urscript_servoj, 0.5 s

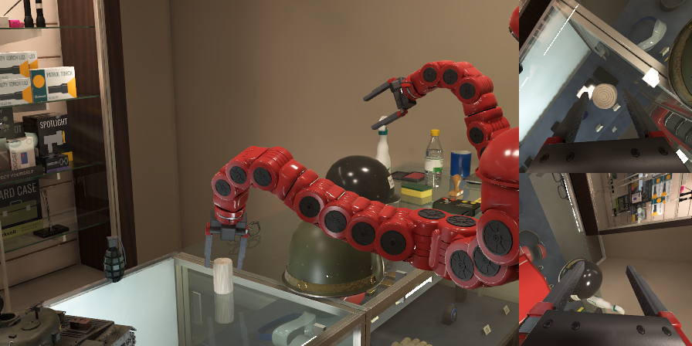R joints 71 33 -25 16 18 -33 105, 731 -425 1324, 86 -7 -51, 47 -28 84, 80. L joints -21 31 18 7 13 -35 123, 783 168 1036, 31 -17 -93, -71 -69 -11, 64. Torso joints 651. Camera -171 1182 1577, 62 -75 -23, -77 -63 -2
servoj([1.2305, 0.5815, -0.4354, 0.2740, 0.3126, -0.5710, 1.8295]) # right
rq_move(0) # right
servoj([-0.3632, 0.5475, 0.3117, 0.1233, 0.2200, -0.6146, 2.1463]) # left
rq_move(51) # left
set_torso([0.651])

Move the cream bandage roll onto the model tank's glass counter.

servoj([-0.3615, 0.5479, 0.3096, 0.1224, 0.2165, -0.6142, 2.1459]) # left
rq_move(79) # left
